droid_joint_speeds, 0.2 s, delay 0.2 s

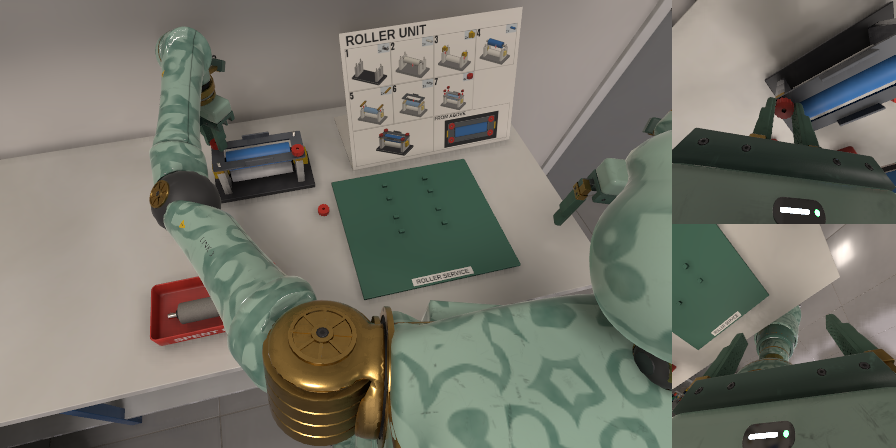R joints 108 49 -87 132 -115 115 -130, 350 -177 1067, 0 0 -100, -9 -100 0, 110. L joints 75 47 -42 47 102 -128 -171, 560 525 975, -1 0 -100, -45 -89 1, 24. Torso joints 330. Base. Camera -5 225 1584, 52 3 -85, 7 -100 0

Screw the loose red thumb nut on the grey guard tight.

[0.00, 0.00, 0.00, 0.00, 0.00, 0.00, 0.00, 0.00, 0.01, 0.06, -0.11, 0.05, 0.07, 0.08, 2.20, 0.68, 0.000, 0.000, 0.000, 0.00]
